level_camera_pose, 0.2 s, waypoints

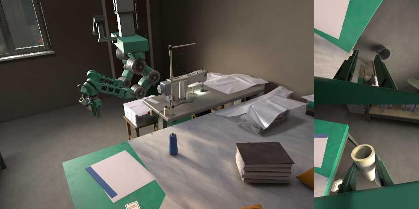R -648 753 1747, -32 82 -47, -83 -1 55, 40. L -493 767 1538, 1 100 0, -76 0 65, 44. Base. Camera 1727, -3 41 91, 100 6 0
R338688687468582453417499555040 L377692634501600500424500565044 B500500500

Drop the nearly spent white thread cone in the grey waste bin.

R341709704457584465437500578034 L380701609500600500424500565044
